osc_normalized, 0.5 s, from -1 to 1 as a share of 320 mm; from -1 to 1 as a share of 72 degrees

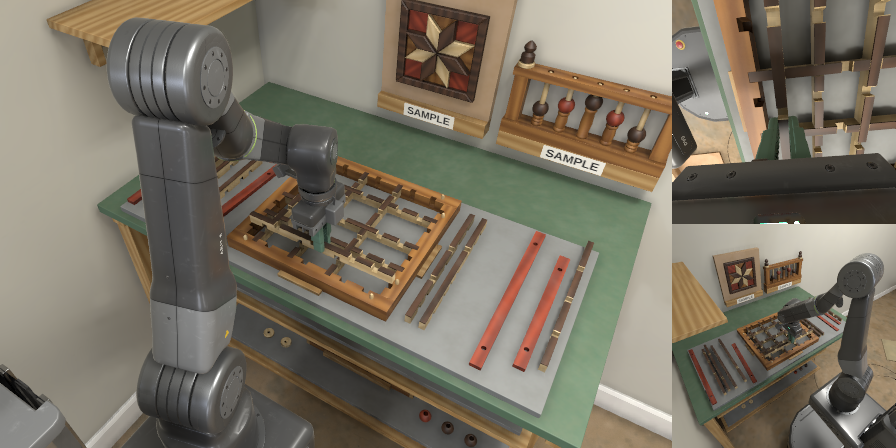R 444 34 903, 0 -3 -100, 100 -1 0, 11. Base. Camera -165 -384 1661, 61 39 -69, 53 -85 -1

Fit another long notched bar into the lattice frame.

[0.000, 0.004, -0.009, -0.002, 0.001, 0.011, 1.00, 0.000, 0.000, 0.000]
